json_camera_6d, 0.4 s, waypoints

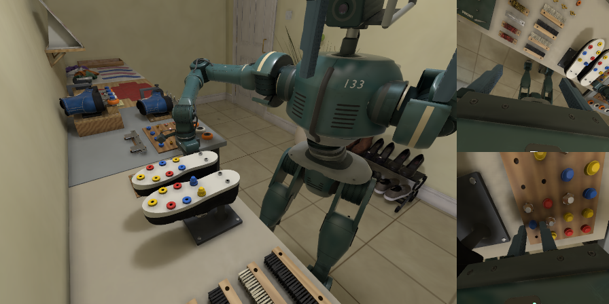R -147 53 836, 0 86 51, -53 -44 73, 26. L 136 -76 217, -1 86 52, -74 -35 58, 110. Base. Camera 527, 1 -86 -52
{"right": {"position": [-0.147, 0.053, 0.836], "rotation": [-0.850, 0.272, -0.450, -0.526, -0.437, 0.730], "gripper": 0.026}, "left": {"position": [0.136, -0.076, 0.217], "rotation": [-0.676, 0.378, -0.633, -0.737, -0.354, 0.576], "gripper": 0.110}, "base": [0.000, 0.000, 0.000]}

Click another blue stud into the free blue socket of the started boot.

{"right": {"position": [-0.148, 0.066, 0.845], "rotation": [-0.846, 0.276, -0.456, -0.533, -0.435, 0.726], "gripper": 0.026}, "left": {"position": [0.136, -0.076, 0.217], "rotation": [-0.676, 0.378, -0.633, -0.737, -0.354, 0.576], "gripper": 0.110}, "base": [0.000, 0.000, 0.000]}
